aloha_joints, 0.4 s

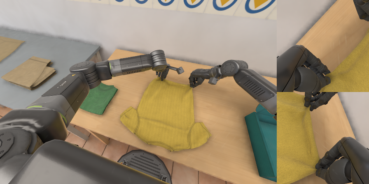R joints 71 36 -73 73 88 -55 -26, 591 -146 57, 0 0 -100, 55 83 0, 0, tips 14 39 125, 21 49 125, 5 50 126, -12 47 122, -28 49 109. L joints 72 22 -77 86 41 -70 54, 580 35 72, 0 0 -100, -98 21 0, 0, tips 16 -38 125, 22 -52 126, 4 -51 126, -12 -47 121, -28 -49 109. Torso joints 284. Base. Head 18 51. Camera 89 23 565, 56 20 -80, 32 -95 -2
[1.259, 0.381, -1.344, 1.498, 0.723, -1.220, 0.934, 0.00, 0.016, -0.038, 0.125, 0.022, -0.052, 0.126, 0.004, -0.051, 0.126, -0.012, -0.047, 0.121, -0.028, -0.049, 0.109, 1.246, 0.621, -1.278, 1.274, 1.529, -0.953, -0.460, 0.00, 0.014, 0.039, 0.125, 0.021, 0.049, 0.125, 0.005, 0.050, 0.126, -0.012, 0.047, 0.122, -0.028, 0.049, 0.109, 0.284, 0.000, 0.000, 0.000, 0.322, 0.888]

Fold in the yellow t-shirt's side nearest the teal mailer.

[1.229, 0.297, -1.358, 1.364, 0.685, -1.154, 0.920, 0.00, 0.019, -0.072, 0.108, 0.019, -0.032, 0.117, 0.004, -0.041, 0.120, -0.012, -0.047, 0.121, -0.028, -0.049, 0.109, 1.220, 0.612, -1.261, 1.189, 1.549, -0.936, -0.526, 0.00, 0.019, 0.073, 0.108, 0.019, 0.030, 0.116, 0.005, 0.041, 0.120, -0.012, 0.047, 0.122, -0.028, 0.049, 0.109, 0.284, 0.000, 0.000, 0.000, 0.322, 0.888]
